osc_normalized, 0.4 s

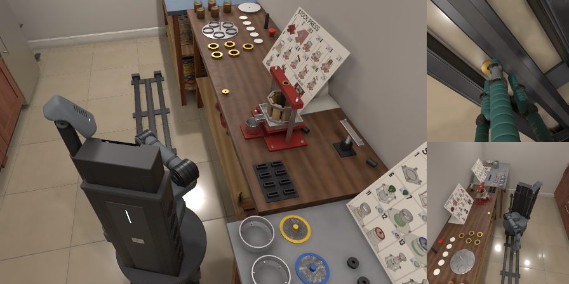R 396 208 40, 0 0 -100, 38 -92 0, 39. Base. Camera -630 -391 1648, 68 14 -72, 19 -98 -1

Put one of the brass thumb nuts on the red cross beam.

[0.066, 0.074, -0.006, 0.000, 0.000, 0.000, 0.46, 0.000, 0.000, 0.000]
